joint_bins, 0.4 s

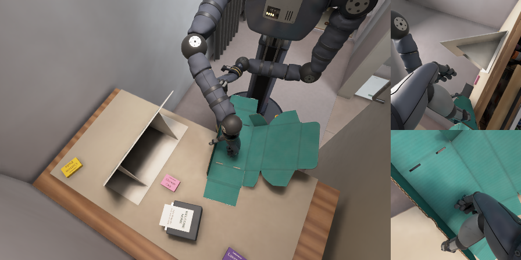R joints 75 5 -106 57 88 -67 -59, 568 -47 874, 23 -53 -81, -31 75 -58, 81, tips 15 -4 124, 21 90 126, 4 93 125, -13 91 122, -28 93 108. L joints 7 0 -85 87 -84 -72 62, 358 -148 906, 85 12 -51, -49 52 -70, 88, tips 15 5 124, 21 -98 126, 4 -98 125, -12 -99 121, -28 -98 105. Torso joints 799. Base. Camera 946 64 1782, -40 -24 -89, -41 91 -7

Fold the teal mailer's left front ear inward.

128 128 128 128 128 128 128 223 128 128 128 128 128 128 128 128 128 128 128 128 128 128 128 139 145 135 142 142 137 128 233 128 128 128 128 128 128 128 128 128 128 128 128 128 128 128 128 128 128 128
